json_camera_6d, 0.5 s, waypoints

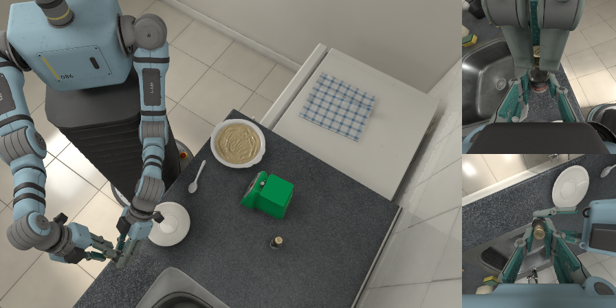R -336 261 864, 35 44 83, 77 -64 2, 20. L -307 285 920, -43 84 33, -64 -54 55, 32. Camera 1106, 1 -42 -91
{"right": {"position": [-0.336, 0.261, 0.864], "rotation": [-0.537, -0.627, 0.564, 0.768, -0.640, 0.021], "gripper": 0.020}, "left": {"position": [-0.307, 0.285, 0.920], "rotation": [-0.642, -0.023, -0.766, -0.637, -0.540, 0.550], "gripper": 0.032}}

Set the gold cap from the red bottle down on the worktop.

{"right": {"position": [-0.336, 0.261, 0.863], "rotation": [-0.914, -0.029, 0.405, 0.203, -0.896, 0.395], "gripper": 0.000}, "left": {"position": [-0.307, 0.285, 0.920], "rotation": [-0.640, -0.019, -0.768, -0.643, -0.534, 0.549], "gripper": 0.000}}
